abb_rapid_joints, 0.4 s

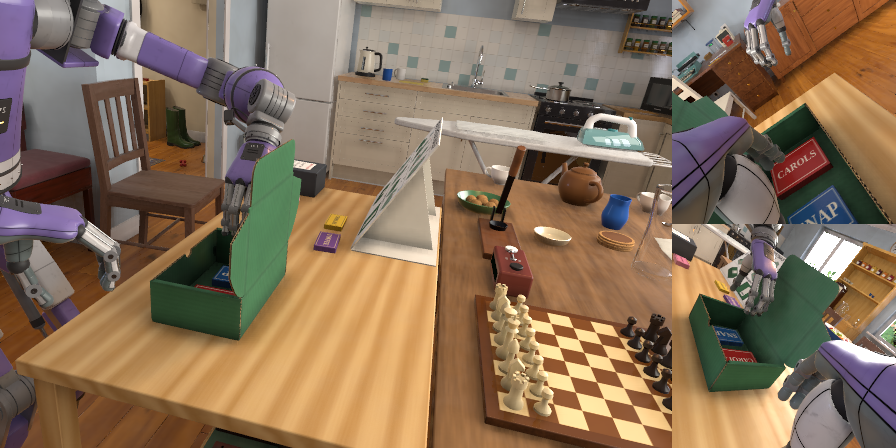R joints 138 82 -140 109 -42 21 114, 461 -285 913, 18 20 -96, 64 72 27, 52, tips 15 13 125, 21 80 125, 4 80 125, -13 81 122. L joints 91 34 -71 86 92 -62 -40, 525 36 904, 1 -1 -100, -11 99 -1, 94, tips 15 8 124, 21 -101 126, 4 -101 125, -12 -101 121. Torso joints 437. Base. Camera 879 -705 1230, -22 91 -36, 96 27 11
T_ROB_R: MoveAbsJ [138.3,81.6,-140.0,108.6,-41.9,21.2,114.4], vmax, fine, tool0;
T_ROB_R: g_MoveTo 51.9;
T_ROB_R: Set_thumb [15.0,13.2,124.7];
T_ROB_R: Set_index [21.1,80.1,125.2];
T_ROB_R: Set_middle [4.2,80.1,125.3];
T_ROB_R: Set_ring [-12.5,80.8,121.8];
T_ROB_L: MoveAbsJ [90.7,33.6,-71.5,86.5,92.2,-62.4,-40.2], vmax, fine, tool0;
T_ROB_L: g_MoveTo 93.8;
T_ROB_L: Set_thumb [15.0,7.6,124.4];
T_ROB_L: Set_index [21.1,-101.2,125.6];
T_ROB_L: Set_middle [3.9,-101.3,125.1];
T_ROB_L: Set_ring [-12.2,-101.3,121.4];
Set_torso [437.1];
Set_base [0.0,0.0,0.0];

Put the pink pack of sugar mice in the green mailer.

T_ROB_R: MoveAbsJ [138.4,81.6,-140.0,108.6,-42.0,21.2,114.5], vmax, fine, tool0;
T_ROB_R: Set_thumb [15.1,13.1,124.7];
T_ROB_R: Set_index [21.1,79.9,125.1];
T_ROB_R: Set_middle [4.1,79.4,125.3];
T_ROB_R: Set_ring [-12.5,80.4,121.8];
T_ROB_L: MoveAbsJ [85.6,48.3,-68.0,90.3,99.6,-64.0,-52.6], vmax, fine, tool0;
T_ROB_L: g_MoveTo 94.6;
T_ROB_L: Set_thumb [15.1,8.0,124.6];
T_ROB_L: Set_index [21.1,-101.6,125.8];
T_ROB_L: Set_middle [4.0,-102.3,125.1];
T_ROB_L: Set_ring [-12.2,-101.9,121.3];
Set_base [0.0,-0.2,0.0];
